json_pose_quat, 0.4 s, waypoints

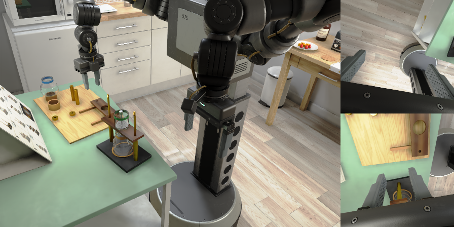R 474 -232 220, -1 0 -100, -99 -15 1, 42. L 473 430 379, 0 0 -100, 0 -100 0, 110. Base. Camera 881 794 820, -52 -64 -57, -79 61 5
{"right": {"position": [0.474, -0.232, 0.220], "rotation": [0.001, 0.758, -0.652, -0.003], "gripper": 0.042}, "left": {"position": [0.473, 0.430, 0.379], "rotation": [0.000, 1.000, 0.000, 0.000], "gripper": 0.110}, "base": [0.000, 0.000, 0.000]}

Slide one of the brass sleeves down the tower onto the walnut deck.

{"right": {"position": [0.479, -0.371, 0.158], "rotation": [0.003, 0.758, -0.652, -0.001]}, "left": {"position": [0.472, 0.431, 0.380]}}
